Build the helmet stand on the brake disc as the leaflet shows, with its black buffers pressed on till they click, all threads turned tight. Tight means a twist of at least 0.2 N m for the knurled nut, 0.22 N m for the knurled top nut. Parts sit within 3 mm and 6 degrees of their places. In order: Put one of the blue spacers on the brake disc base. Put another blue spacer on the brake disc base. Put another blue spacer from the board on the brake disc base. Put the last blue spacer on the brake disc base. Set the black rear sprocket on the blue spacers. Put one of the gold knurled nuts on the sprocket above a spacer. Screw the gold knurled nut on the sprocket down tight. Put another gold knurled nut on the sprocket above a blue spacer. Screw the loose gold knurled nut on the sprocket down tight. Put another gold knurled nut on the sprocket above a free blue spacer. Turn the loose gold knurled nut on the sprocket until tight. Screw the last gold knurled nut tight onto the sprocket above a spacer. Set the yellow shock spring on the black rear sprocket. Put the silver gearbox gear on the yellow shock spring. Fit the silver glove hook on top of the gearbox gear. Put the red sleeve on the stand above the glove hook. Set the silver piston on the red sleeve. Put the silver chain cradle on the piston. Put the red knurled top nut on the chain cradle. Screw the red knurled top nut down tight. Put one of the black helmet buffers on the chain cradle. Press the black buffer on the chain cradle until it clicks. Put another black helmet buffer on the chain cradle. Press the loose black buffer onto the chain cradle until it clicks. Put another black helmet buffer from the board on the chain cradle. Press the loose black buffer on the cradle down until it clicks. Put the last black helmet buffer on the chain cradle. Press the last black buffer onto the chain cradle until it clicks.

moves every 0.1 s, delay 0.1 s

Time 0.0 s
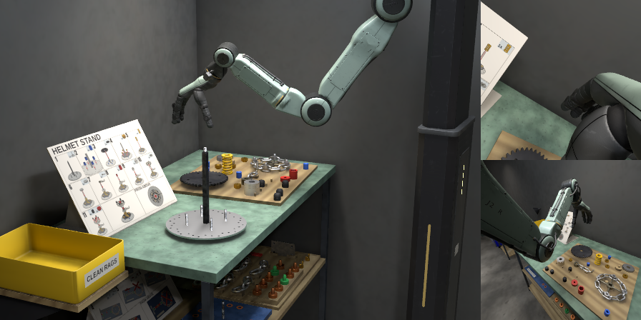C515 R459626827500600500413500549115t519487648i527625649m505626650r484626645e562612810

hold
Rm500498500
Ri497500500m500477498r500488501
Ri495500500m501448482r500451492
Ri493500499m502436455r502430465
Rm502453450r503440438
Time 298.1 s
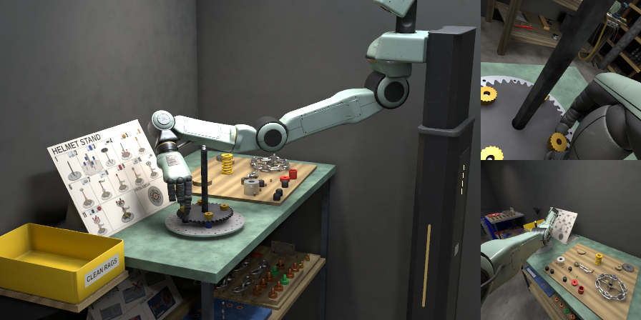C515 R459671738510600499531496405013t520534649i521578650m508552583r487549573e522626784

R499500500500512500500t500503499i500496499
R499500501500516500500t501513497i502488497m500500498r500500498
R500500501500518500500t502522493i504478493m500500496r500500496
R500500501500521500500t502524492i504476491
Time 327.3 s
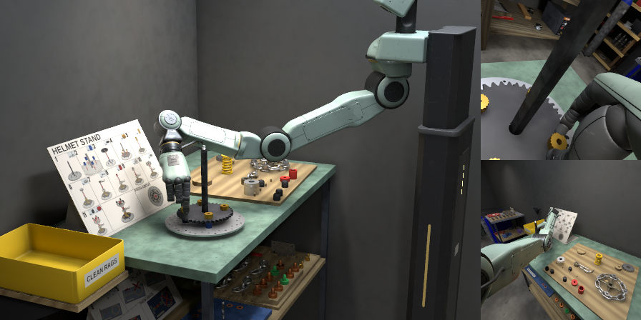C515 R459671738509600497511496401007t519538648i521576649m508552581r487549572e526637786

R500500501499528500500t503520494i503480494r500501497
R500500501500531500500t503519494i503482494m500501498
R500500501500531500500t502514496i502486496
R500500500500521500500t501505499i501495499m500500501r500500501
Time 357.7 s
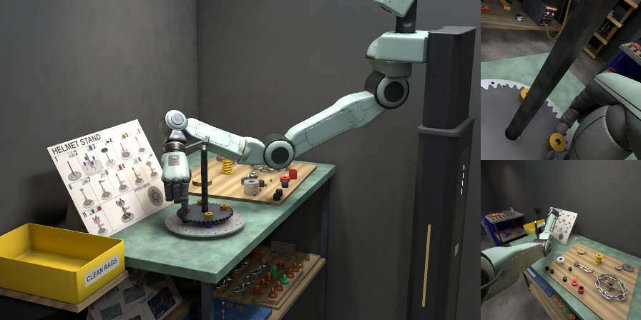C515 R458671738509600497505496400011t519535647i522578650m508552579r487550571e528642787

R500500500500481500500
R500499500500484500500t500499501i498502500m499500510r500498508
R501499499500489500500t500502500
Rt501506499i500494499m500501507r500499506
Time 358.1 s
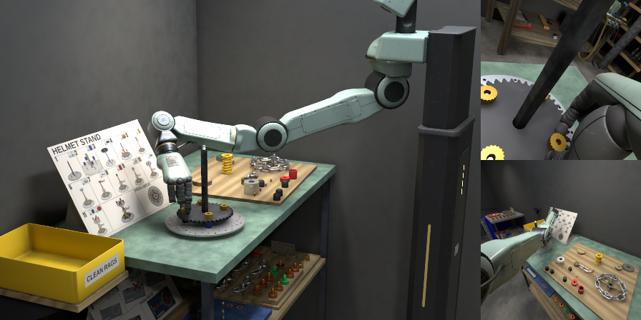C515 R459671738510600499531496405011t519535648i521579650m508551585r487549576e523627784

R499500500500506500500t502516496i502484496m500501499r500501498
R499500501500514500500t503524492i504476492m500500496r500500496
R500500501500517500500t502524492
R500500500500519500500i504478492m500500496r500500497
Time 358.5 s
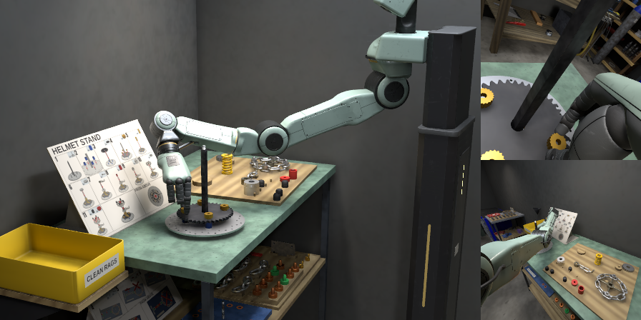C515 R459671738510600498520496402007t519538648i521576649m508552585r487549576e524630785

R500499500500522500500t503523492m500500496r500500497
R500499501500525500500m500500496r500500497
R500500501500528500500i502479493m500500496r500501497
R500500501500531500500t505521493i502480493m500500496r500501497
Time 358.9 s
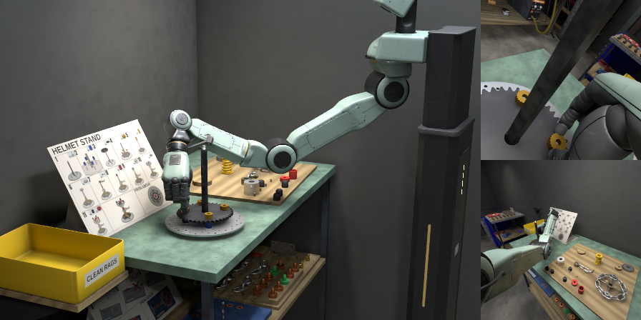C515 R459671738508600495485496401007t518538648i522575649m508552581r487549572e530645787

R500499501500530501500t503514496i501487496m500500498
R500500501500520501500t500503499i501497499m500500502r500499501
R500500500500504500500t499500500i501500500r500499502
R499500500500484499500t499499500i501500500
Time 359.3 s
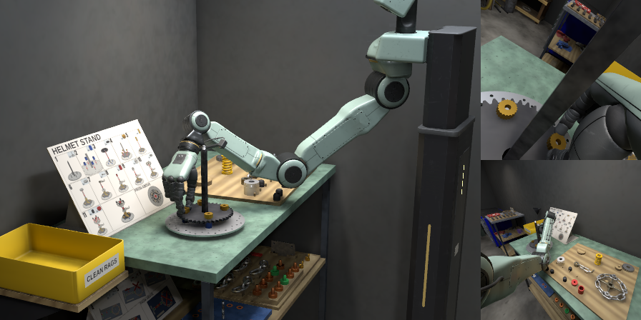C515 R459671738505600492452496412009t518537648i522577649m508552579r487549571e539658788

R499500499500470500500i501500500r500500501
R499500499500467500500
R500499500500469500500
R501499500500473500500i499500499
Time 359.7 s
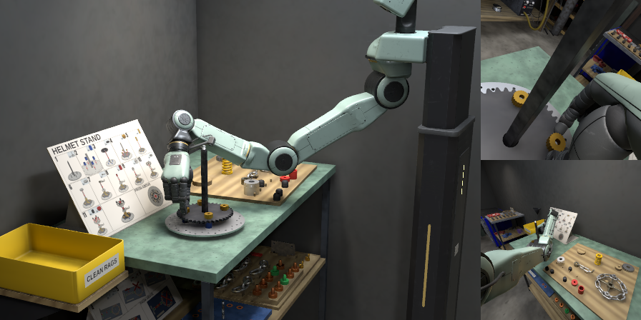C515 R458671738508600496491496400011t518535648i523578650m508552581r487549572e532647787

R500499500500478500500
R500500499500481500500
R500500499500482500500t501502500i498501500m500500509r500500508
R500499499500487500500t502511497i500491498m500500506r500500505
